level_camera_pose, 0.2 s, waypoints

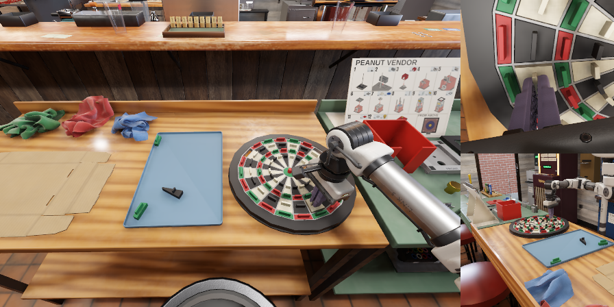R 241 486 311, 0 100 0, -32 0 95, 4. Base. Camera 526, 0 69 72, 100 0 0
R560621328500600500468500595004 B500500500

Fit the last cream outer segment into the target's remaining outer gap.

R560623328500600500468500595018
